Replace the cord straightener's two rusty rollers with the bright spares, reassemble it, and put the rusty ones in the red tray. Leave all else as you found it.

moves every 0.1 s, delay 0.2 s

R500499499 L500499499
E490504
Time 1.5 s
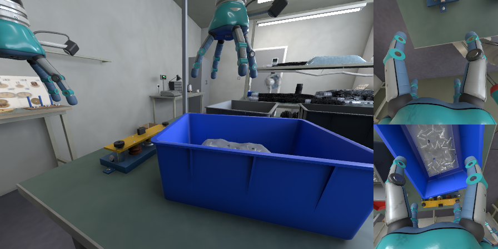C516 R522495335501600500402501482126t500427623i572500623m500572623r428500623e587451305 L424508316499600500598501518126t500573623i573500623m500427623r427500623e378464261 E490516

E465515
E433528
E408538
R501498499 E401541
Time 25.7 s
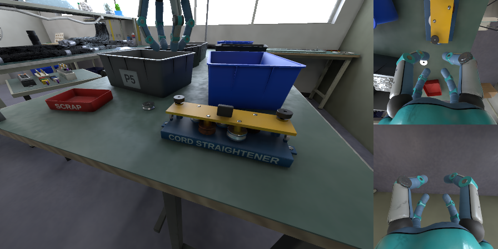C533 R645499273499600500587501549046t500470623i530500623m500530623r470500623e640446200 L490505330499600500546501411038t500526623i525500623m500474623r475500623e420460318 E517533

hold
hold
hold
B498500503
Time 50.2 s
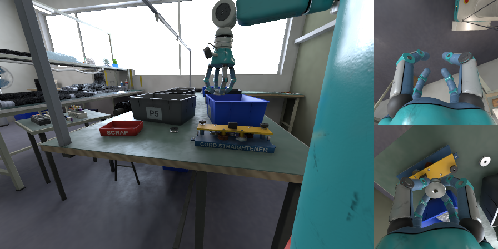C518 R528510372500600500490500600032t500476622i522500622m500522622r476500622e592454338 L402511258499600500600501506038t500526623i525500623m500474623r475500623e385466189 E450518

B451499434
B462498441
B474497450
B487497461
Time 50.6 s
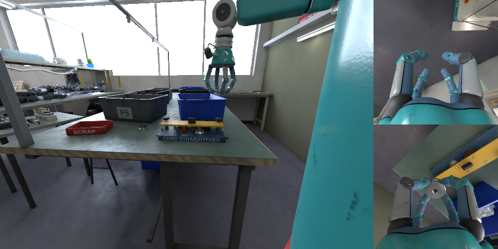C517 R528510372500600500490500600032t500477622i522500622m500522622r476500622e588454340 L402511259499600500600501506038t500526623i525500623m500474623r475500623e383467189 E450518

R498499500 L499499500
L499499500
R497498500 L498499498
L501498497
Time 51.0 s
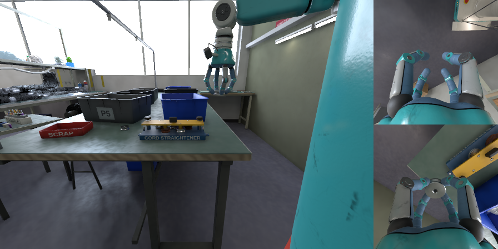C517 R528510372500600500490500600032t500477622i522500622m500522622r476500622e591454338 L402511259499600500600501506038t500526623i525500623m500474623r475500623e385467189 E450518

hold
Ri471501483m501471483r530501483
hold
hold
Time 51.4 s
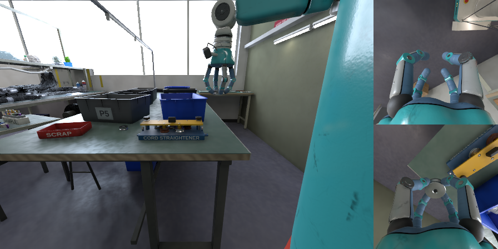C518 R528510372500600500490500600032t500477622i522500622m500522622r476500622e591454338 L402511258499600500600501506038t500526623i525500623m500474623r475500623e385466188 E450518

B500500500
B500500495
B500500484
B501500469
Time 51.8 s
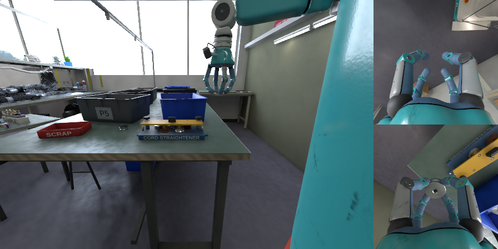C518 R528510372500600500490500600032t500477622i522500622m500522622r476500622e591454338 L402511258499600500600501506038t500526623i525500623m500474623r475500623e385466188 E450518

R503498499 L502498500 B501499455
B500498445
B500496435
R501498499i471501483m501471483r530501483 L501499500 B501494429
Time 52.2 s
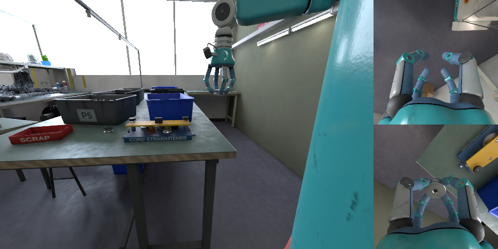C517 R528509372500600500490500600032t500477622i522500622m500522622r476500622e591454338 L402511258499600500600501506038t500526623i525500623m500474623r475500623e385467189 E450518

Ri471501483m501471484r530501483 B501492429
Ri471501483m501471484r530501483 L500499501 B500490433
R500498500i471501483m501471483r530501483 B499488436
Ri471501483m501471483r530501483 B499485443
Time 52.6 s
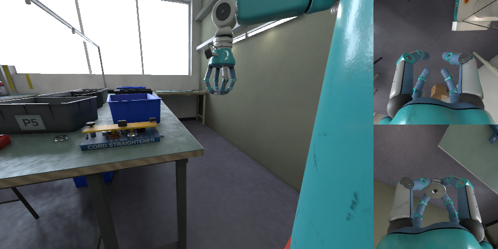C518 R528510372500600500490500600032t500477622i522500622m500522622r476500622e589454340 L402511259499600500600501506038t500526623i525500623m500474623r475500623e386467186 E450518

Ri471501483m501471483r530501483 B499483453
Ri471501483m501471484r530501483 B499481466
R498498499i471501483m501471484r530501483 L499499499 B498479482
R499498499i471501483m501471484r530501483 L500499498 B500478492
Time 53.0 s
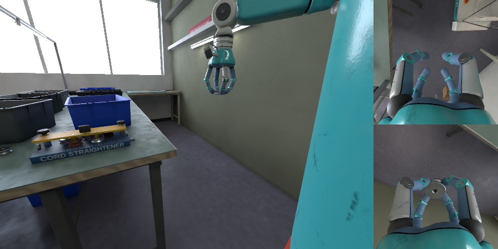C518 R528510372500600500490500600032t500477622i522500622m500522622r476500622e590454339 L402511259499600500600501506038t500526623i525500623m500474623r475500623e386466187 E450518

R500498499i471501483m501471483r530501483 B508478488
Ri471502483m501471483r530502483 B520477484
Ri471502483m501471484r530502483 B533477481
Ri471502483m501471484r530502483 B545478474
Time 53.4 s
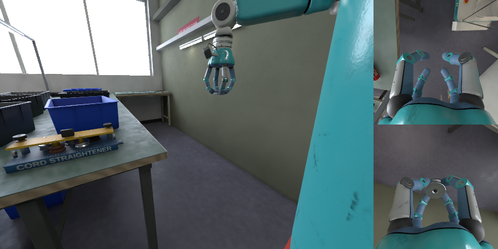C517 R528509373500600500490500600032t500477622i522500622m500522622r476500622e590454339 L402511258499600500600501506038t500526623i525500623m500474623r475500623e386467187 E450518

R500498500i471502483m501471484r530502483 L499499500 B554477465
Ri471502483m501471484r530502483 B558476460
Ri471502483m501471484r530502483 B560475459
Ri471502483m501471484r530502483 B557475463
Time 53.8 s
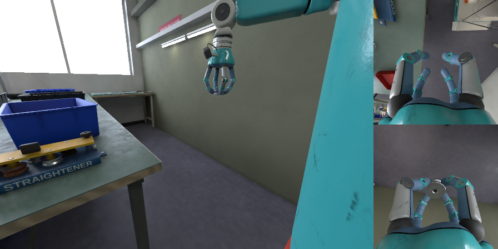C517 R528510373500600500490500600032t500477622i522500622m500522623r476500622e591454338 L402511258499600500600501506038t500526623i525500623m500474623r475500623e388467184 E450518

Ri471502483m501471484r530502483 B552474470
Ri471502483m501471484r530502483 B543473478
Ri471502483m501471484r530502483 B532472490
Ri471502483m501471484r530502483 B518470504
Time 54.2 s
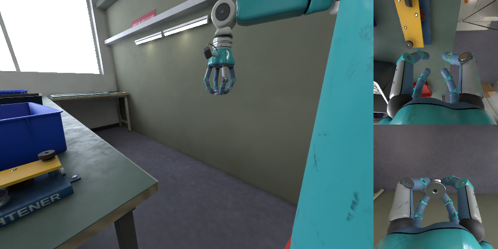C518 R528510373500600500490500600032t500477622i522500622m500522623r476500622e592454338 L402511258499600500600501506038t500526623i525500623m500474623r475500623e388466185 E450518

Ri471502483m501471484r530502483 B508469517
R502497497i471502483m501471484r530502483 B513469522
R499498499i471502483m501471484r530502483 L500499498 B526470517
Ri471502483m501471484r530502483 B537471518
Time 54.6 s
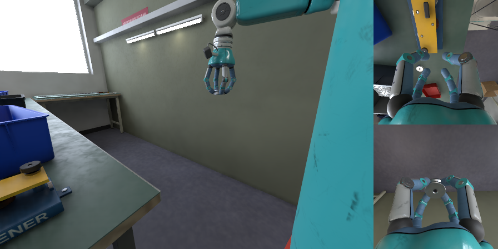C517 R528510372500600500490500599032t500477622i522500622m500522623r476500622e592454338 L402511258499600500600501506038t500526623i525500623m500474623r475500623e385466189 E450518

Ri471502483m501471484r530502483 B538472521
Ri471502483m501471484r530502483 B530472522
Ri471502483m501471484r530502483 B515472523
Ri471502483m501471484r530502483
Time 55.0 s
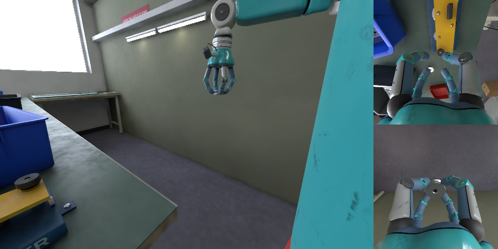C518 R528510373501600500490500600032t500477622i522500622m500522623r476500622e592454337 L402512258500600499600500506038t500526623i525500623m500474623r475500623e386466188 E450518

Ri471502483m501471484r530502483
Ri471502483m501471484r530502483
Ri471502483m501471484r530502483 L502498501
R501498499i471502483m501471484r530502483
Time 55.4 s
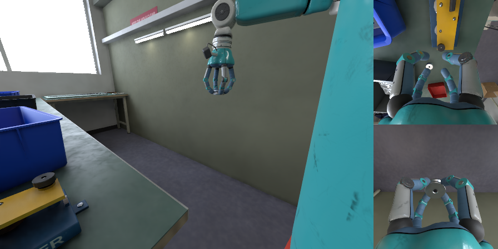C518 R528509373500600500490500600032t500477622i522500622m500522623r476500622e591454338 L402511258499600500600501506038t500526623i525500623m500474623r475500623e385466188 E450518

Ri471502483m501471484r530502483
Ri471502483m501471484r530502483
Ri471502483m501471484r530502483
Ri471502483m501471484r530502483
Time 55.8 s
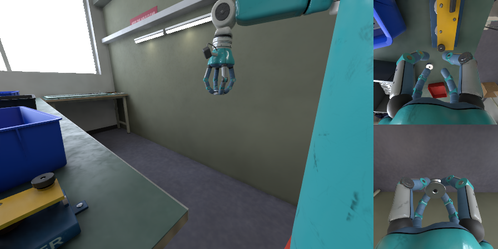C518 R528510373500600500490500600032t500477622i522500622m500522623r476500622e591454338 L402511258499600500600501506038t500526623i525500623m500474623r475500623e385466189 E450518

Ri471502483m501471484r530502483 B500500500 E502500
Ri471502483m501471484r530502483 E515503
Ri471502483m501471484r530502483 E541508
Ri471502483m501471484r530502483 E574515
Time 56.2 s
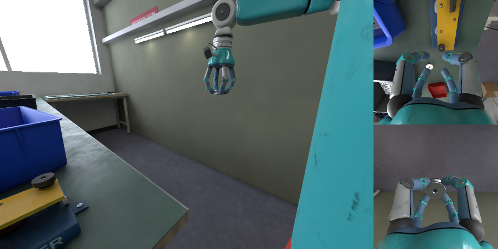C518 R528510372500600500491500600032t500477622i522500622m500522623r476500622e592454338 L402511259499600500600501505038t500526623i525500623m500474623r475500623e385466189 E450518

Ri471502483m501471484r530502483 E606522
Ri471502483m501471484r530502483 E632527
Ri471502483m501471484r530502483 E647530
Ri471502483m501471484r530502483 E652531
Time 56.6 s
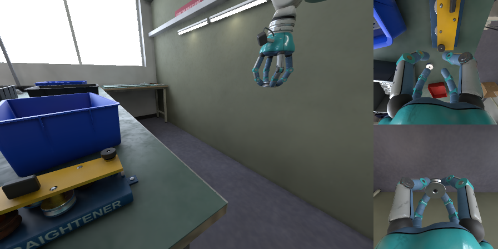C521 R573508356500600500522500597032t500477622i522500622m500522623r476500622e622452303 L417509288499600500596501474038t500526623i525500623m500474623r475500623e379465227 E469522

Ri471502483m501471484r530502483 E645530
Ri471502483m501471484r530502483 E627526
Ri471502483m501471484r530502483 E599520
Ri471502483m501471484r530503483 E564513
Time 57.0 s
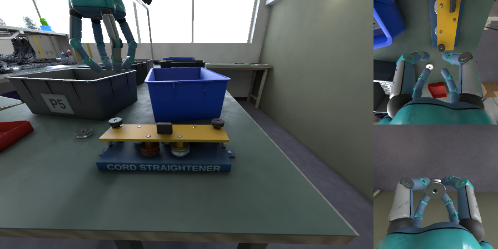C529 R636505288500600500576500565032t500477622i522500622m500522623r476500622e644449216 L470506326499600501562501422038t500526623i525500623m500474623r475500623e403462300 E505529

Ri471503483m501471484r530503483
Ri471503483m501471484r530503483
Ri471503483m501471484r530503483
Ri471503483m501471484r530503483
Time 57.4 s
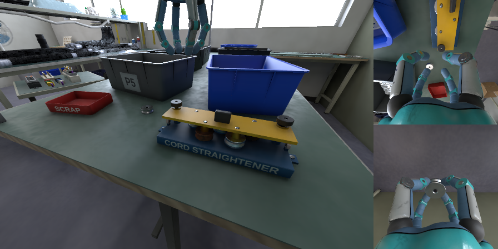C532 R647504249500600500591500542032t500477622i522500622m500522623r476500622e635448177 L499505331499600501538501407038t500526623i525500623m500474623r475500623e427461324 E521532

Ri471503483m501471484r530503483
Ri471503483m501471484r530503483
Ri471503483m501471484r530503483
R493498501i471503483m501471484r530503483
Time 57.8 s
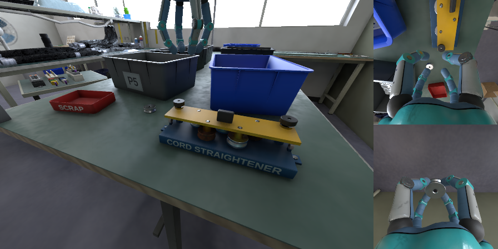C532 R648504247500600500591500541032t500477622i522500622m500522623r476500622e635448176 L499505331499600501537501407038t500526623i525500623m500474623r475500623e428461325 E522532

R483498504i471503483m501471484r530503483
R471498508i471503483m501471483r530503483
R461499510500499500500i471503483m501471484r530503483
R454499512i471503483m501471484r530503483
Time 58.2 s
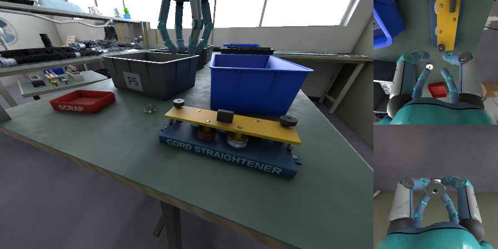C532 R643504249500600500591500541032t500477622i522500622m500522623r476500622e635448176 L499505331499600501537501407038t500526623i525500623m500474623r475500623e428461325 E522532

R450500513i471503483m501471484r530503483
R448500513i471503483m501471484r530503483
R448501513500499501500i471503483m501471484r530503483
R449502514i471503483m501471484r530503483
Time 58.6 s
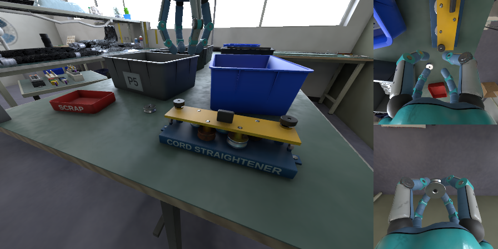C532 R623504254501600500591500542032t500477622i522500622m500522623r476500622e637450182 L499505331499600501537501407038t500526623i525500623m500474623r475500623e428461325 E522532

R449503514i471503483m501471484r530503483
R449504514i471503483m501471484r530503483e501510545
R449505513i471503483m501471484r530503483
R449506513i471503483m501471483r530503483
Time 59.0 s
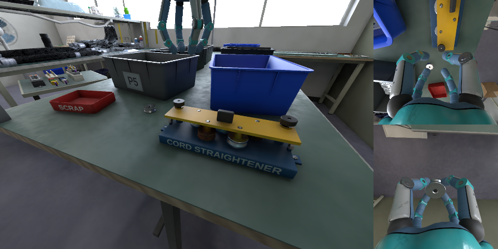C532 R604506260500600500590500543032t500477622i522500622m500522623r476500622e640456197 L499505331499600501537501407038t500526623i525500623m500474623r475500623e428461325 E522532

R449508513500499500500i471503483m501471483r530503483
R450510513i471503483m501471484r530503483
R450512513t500521488i471503483m501471484r530503483
R450515513i471503483m501471483r530503483
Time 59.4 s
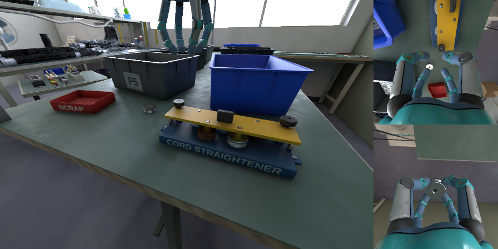C532 R580510266501600500590500543032t500477622i522500622m500522622r476500622e637461219 L499505331499600501537501407038t500526623i525500623m500474623r475500623e428461325 E522532

R452517512500499501500i471503483m501471483r530503483
R454521512t500521489i471503483m501471483r530503483
R456524511i471503483m501471483r530503483
R459529510i471503483m501471483r530503483
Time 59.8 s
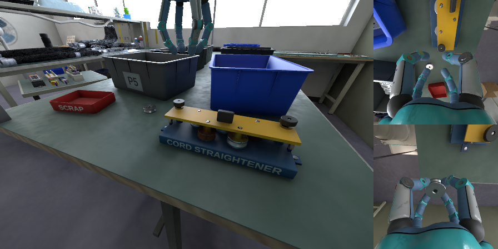C532 R559517272500600499590500544032t500477622i522500622m500523623r476500622e626467242 L499505331499600501537501407038t500526623i525500623m500474623r475500623e428461325 E522532

R464534509i471503483m501471483r530503483
R471539507i471503483m501471483r530503483
R478543505i471503483m501471483r530503483
R486540503501499500500i471503483m501471483r530503483
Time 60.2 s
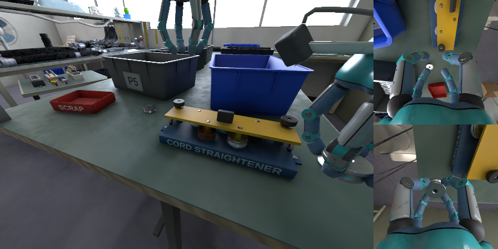C532 R542531277500600499590500544032t500477622i522500622m500523623r476500622e613477256 L499505331499600501537501407038t500526623i525500623m500474623r475500623e428461325 E522532

R494533501i471503483m501471483r530503483
R498523500i471503483m501471483r530503483e497511499
R499514499i471503483m501471483r530503483
R500505500i471503483m501471483r530503483
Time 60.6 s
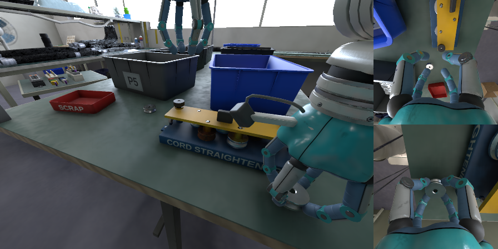C532 R537548278500600500589500545032t500477622i522500622m500523623r476500622e606488259 L499505331499600501537501407038t500526623i525500623m500474623r475500623e428461325 E522532

Ri471503483m501471483r530503483
Ri471503483m501471483r530503483
Ri471503483m501471483r530503483
R500500499t500519490i474502485m501473485r527502485
Rt500509497i487502495m501487495r513502495 L497499498500505500500
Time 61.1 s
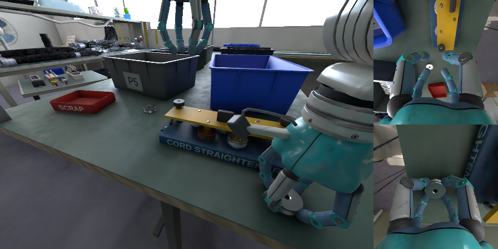C532 R537551278500600500589500545032t500477622i522500622m500523622r476500622e606489259 L499505331499600501537501407038t500526623i525500623m500474623r475500623e428461325 E522532

Rt500499500i500500501m500500501r500500501 L494500497500512500500
R500499499t500498500i501500500m500502500r498500500 L492503496500517500500
Rt500498500i502500500m500503500r497500500 L492507496500518500500
R500498499t500498499i502500499 L492512496500518500500
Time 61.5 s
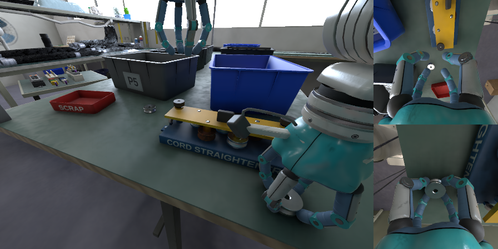C532 R537550278500600500589500545035t500475622i524500623m500524623r475500623e606489259 L498506330500600501526501404038t500526623i525500623m500474623r475500623e427461325 E522532

R500496499t500499500 L493515497500517500500
R500490499 L494519497500517500500
R500482500500499500500i503500501m500503500r498500500 L495521497501518500500
R500473502500495500500t500499501 L497521498501518500500
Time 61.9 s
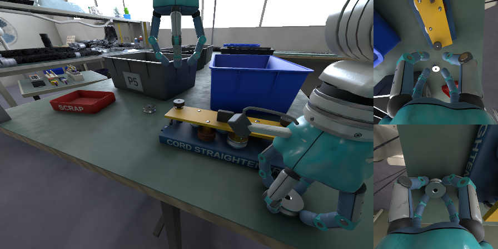C532 R537550278500600500589500545040t500473622i526500622m500526623r473500623e606489259 L495512329500600500500500400038t500526623i525500623m500474623r475500623e423464324 E522532

R501464505500490500500t500498501i503500501m500503500r498500500 L498518499500517500500
R505461513500486500500 L499516498500518500500
R508462524500486500500 L499513499500518500500
R511469533500486500500t500499500 L500510499500517500500
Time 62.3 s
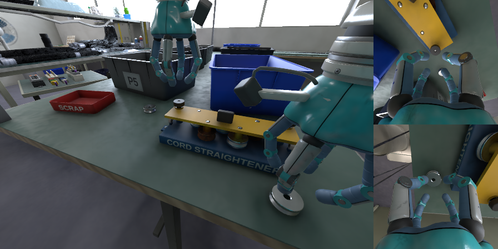C532 R538538280500600500584500554044t500472623i528500623m500529623r471500623e607483260 L494521328500600501474501403038t500526623i525500623m500474623r475500623e421469324 E522532

R514478539500486500500 L500507500500517500500
R515486540500486500500 L500504499500512500500
R513492538500486500500 L499501499500505500500
R510496530500486500500 L499499499
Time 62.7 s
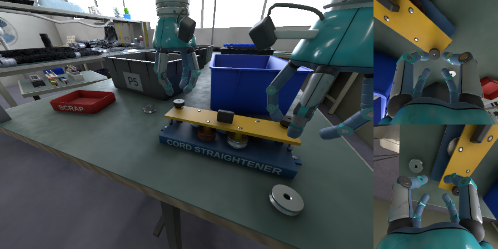C532 R543526295500600500571500570045t500471623i529500623m500529623r471500623e607474261 L494525328500600501450500413038t500526623i525500623m500474623r475500623e421472324 E522532

R507498522501486499500
R504499512501490499500
R502499504501495500500
hold
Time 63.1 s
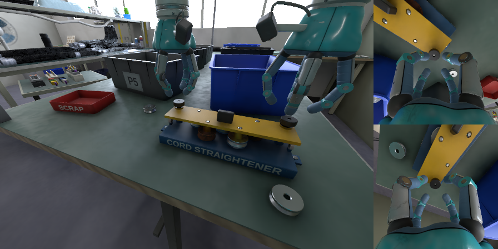C532 R547525307500600500556500583046t500470623i529500623m500530623r471500623e604473263 L494525328500600501449500414038t500526623i525500623m500474623r475500623e421472324 E522532

hold
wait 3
R499499498
hold
hold
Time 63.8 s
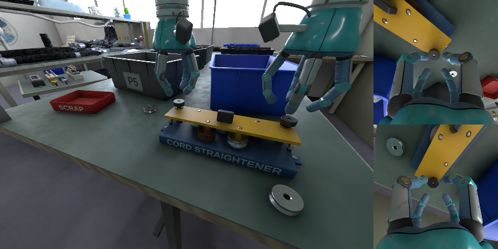C532 R547525307500600500554500584046t500470623i529500623m500530623r471500623e604473263 L494525328500600501449500414038t500526623i525500623m500474623r475500623e421472324 E522532

R501501498500506500500 L501500498500506500500
R502504498500512500500 L502503498500512500500
R503506498500515500500 L502506498500515500500
R504507498500515500500 L502507498500515499500
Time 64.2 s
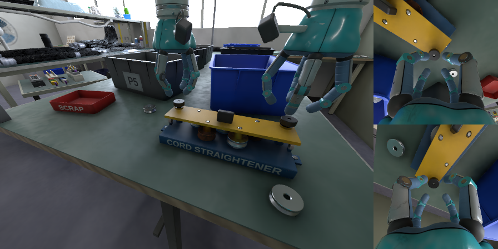C532 R547526307500600500557500582046t500470623i529500623m500530623r471500623e604473262 L494526328500600501446500416038t500526623i525500623m500474623r475500623e421472324 E522532

R503510498500514500500e503503498 L502509498501513499500
R502512498500511500500 L502510498501511500500
R501511499500506500500 L500511498500507500500
R500510499 L500510499
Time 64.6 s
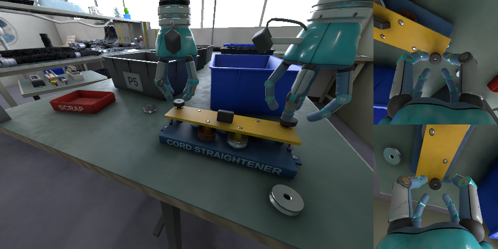C532 R549530306500600500573500569046t500470623i529500623m500530623r471500623e606475262 L495529328501600501430501429038t500526623i525500623m500474623r475500623e422474324 E522532

R499506499 L499506499
L500501499
hold
hold
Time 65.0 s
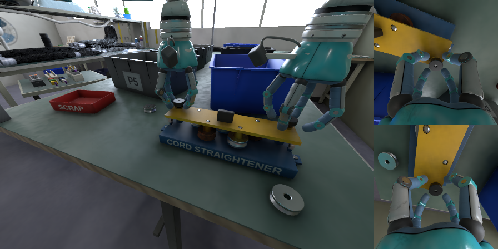C532 R549534306500600500576500565046t500470623i529500623m500530623r471500623e606477261 L495533327501600500425501434038t500526623i525500623m500474623r475500623e422476324 E522532

Rt500505500i495500500m500495500r505500500 Lt500496500i495500500m500505500r505500500
hold
Rt500505500i495500500m500495500 Lt500496500i495500500m500505500r505500500
Rt500505500i495500500m500495500r505500500 Lt500496500i495500500m500505500r505500500
Rt500505500i495500500m500495500r505500500 Lt500496500i495500500m500505500r505500500
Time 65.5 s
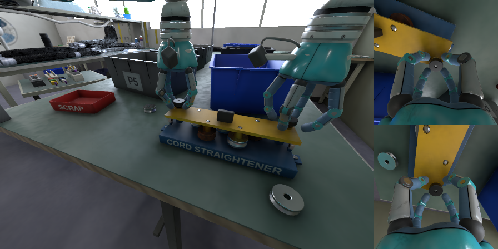C532 R549534306500600500576500565039t500474623i526500623m500527623r473500623e606477261 L495533327501600500425501433032t500523623i523500623m500477623r477500623e422476324 E522532

Rt500505500i495500500m500495500r505500500 Lt500496500i495500500m500505500r505500500
Rt500505500i495500500m500495500r505500500 Lt500499500i498500499m500502499r502500499
R500499500t500505500i495500500m500495500r505500500 Lt500485492i477500486m500523486r524500486
Rt500500499i499500500m500499500r505500500 Lt500471480i460500466m500539467r540500466
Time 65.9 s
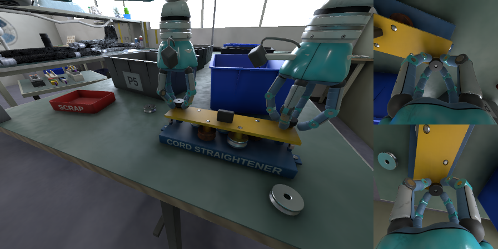C532 R549534306500600500576500565028t500480623i521500623m500521623r479500623e606477261 L495533327501600501425501433025t500520623i519500624m500481624r481500624e422476324 E522532

Rt500515492i478500488m500479488r521500488 Lt500465469i455500450m500545451r545500450
Rt500529480i462500469m500462469r538500469 Lt500466471i456500452m500544453r544500452
Rt500537468i455500450m500455451r545500450 Li456500453r544500453
R500498499500489500500t500535469i456500451m500456453r544500452 L500497499500488500500t500467473
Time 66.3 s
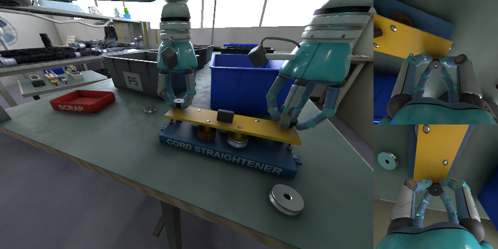C532 R549534306500600500576500565024t500481623i518500623m500518623r481500624e606477261 L495534327501600500425501433020t500517622i517500622m500484622r483500622e422477324 E522532

R500497500500467500500i456500453m500457455r543500454 L500497500500467500500
R500497500501452500500t500534471 L500497500500452500500
R500497500501447500500 L500497499500447500500
R500497500501445499500 L500497499500446500500
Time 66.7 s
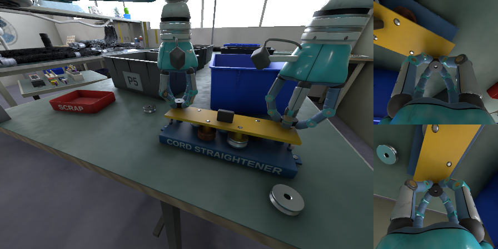C532 R549534306500600499561501579020t500484622i516500622m500517621r483500622e605477261 L495534327501600501442501419020t500517621i517500622m500484622r483500622e422477324 E522532

R500497500501445499500e499495501 L500497499500445500500
R500497500501445500500 L500497499500445500500
R500497500500445500500 L500497499499445500500
R500497500500446500500 L500497500499446500500
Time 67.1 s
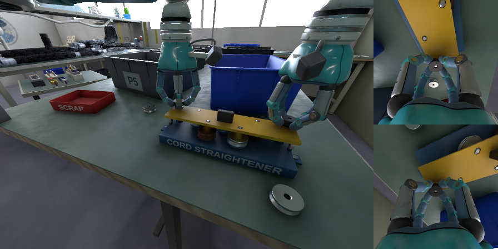C532 R549534306500600500486500599020t500484622i516500622m500517622r483500622e606476261 L495534327500600501517501401020t500517621i517500622m500484622r483500622e423478324 E522532

R500497500501446500500e501494500 L500497499500446500500
R500497500501445500500 L500497499500445500500
R499497500501445500500 L500497499500445500500
R499497500501446500500 L500497500500446500500
